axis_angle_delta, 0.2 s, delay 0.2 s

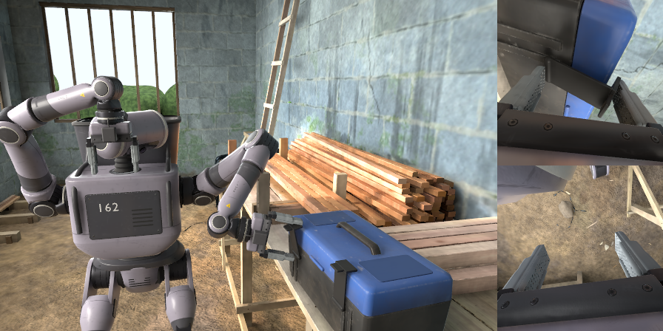R 277 7 336, 0 0 -100, 0 100 0, 94. L 402 471 143, 20 96 -20, -2 20 98, 94. Camera 1208 178 552, -95 20 -23, 20 98 0

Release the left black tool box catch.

right position: 0.2 0.3 0.0; rotation: -0.83 0.55 0.11 0.2
left position: 0.1 -2.5 -1.3; rotation: -1.00 0.03 0.05 8.1
